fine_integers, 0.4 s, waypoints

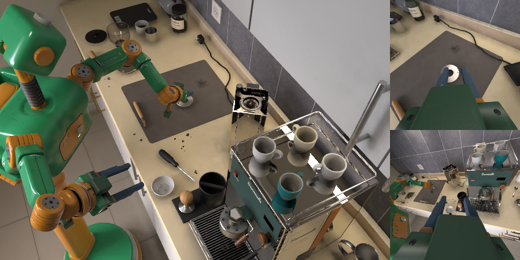R 421 -157 485, 31 80 -51, 81 -51 -30, 44. L 321 485 114, 4 77 -64, 100 -5 1, 31. Camera 716 -569 1262, -20 59 -78, 95 32 0
42136,-15742,48542,-20605,-9188,-9081,4421,32150,48500,11365,-17453,-16769,-8270,3131

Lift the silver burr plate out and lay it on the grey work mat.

done
